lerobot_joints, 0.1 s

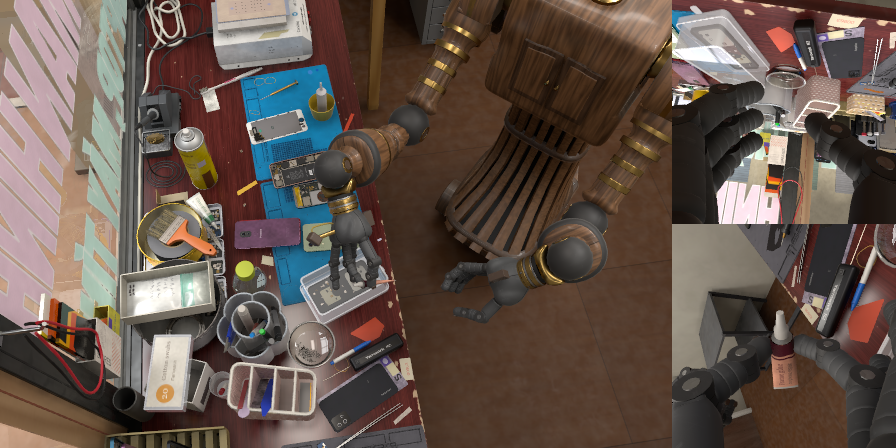R joints 48 0 78 44 -87 113, 763 -77 190, 47 69 -55, 7 -65 -76, 13, tips 0 -17 144, 23 79 145, 0 14 146, -23 77 145. L joints 41 -3 100 31 -102 -115, 685 92 190, 49 -55 -67, 71 71 -6, 31, tips 0 25 145, 23 -24 146, 0 -24 147, -23 -24 147. Torso joints 594. Camera 1148 167 1317, -36 -29 -89, -60 80 -2
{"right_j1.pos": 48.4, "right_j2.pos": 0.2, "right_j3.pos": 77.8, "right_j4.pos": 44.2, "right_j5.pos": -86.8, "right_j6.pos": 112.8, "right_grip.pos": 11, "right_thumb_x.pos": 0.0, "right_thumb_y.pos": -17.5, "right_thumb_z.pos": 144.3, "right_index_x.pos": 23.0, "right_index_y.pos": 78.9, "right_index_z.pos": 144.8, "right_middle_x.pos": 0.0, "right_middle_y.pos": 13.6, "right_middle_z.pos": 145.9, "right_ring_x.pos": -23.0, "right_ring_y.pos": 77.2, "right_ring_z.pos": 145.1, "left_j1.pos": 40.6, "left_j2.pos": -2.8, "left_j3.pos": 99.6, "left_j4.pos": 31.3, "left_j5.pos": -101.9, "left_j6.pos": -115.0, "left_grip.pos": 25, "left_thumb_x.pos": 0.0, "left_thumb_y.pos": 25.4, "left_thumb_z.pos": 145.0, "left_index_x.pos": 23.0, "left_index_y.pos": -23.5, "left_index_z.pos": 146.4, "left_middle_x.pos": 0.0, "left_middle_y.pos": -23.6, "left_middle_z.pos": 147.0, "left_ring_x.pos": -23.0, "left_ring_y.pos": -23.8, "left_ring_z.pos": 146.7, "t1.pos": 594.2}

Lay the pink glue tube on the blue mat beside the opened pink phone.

{"right_j1.pos": 51.4, "right_j2.pos": 4.3, "right_j3.pos": 75.0, "right_j4.pos": 42.1, "right_j5.pos": -93.3, "right_j6.pos": 117.9, "right_grip.pos": 0, "right_thumb_x.pos": 0.0, "right_thumb_y.pos": -10.1, "right_thumb_z.pos": 141.8, "right_index_x.pos": 23.0, "right_index_y.pos": 78.6, "right_index_z.pos": 145.0, "right_middle_x.pos": 0.0, "right_middle_y.pos": 2.7, "right_middle_z.pos": 141.7, "right_ring_x.pos": -23.0, "right_ring_y.pos": 77.3, "right_ring_z.pos": 145.0, "left_j1.pos": 40.5, "left_j2.pos": -2.8, "left_j3.pos": 99.9, "left_j4.pos": 31.4, "left_j5.pos": -102.0, "left_j6.pos": -114.9, "left_grip.pos": 25, "left_thumb_x.pos": 0.0, "left_thumb_y.pos": 25.3, "left_thumb_z.pos": 144.9, "left_index_x.pos": 23.0, "left_index_y.pos": -23.3, "left_index_z.pos": 146.3, "left_middle_x.pos": 0.0, "left_middle_y.pos": -23.7, "left_middle_z.pos": 147.0, "left_ring_x.pos": -23.0, "left_ring_y.pos": -23.9, "left_ring_z.pos": 146.6, "t1.pos": 594.1}
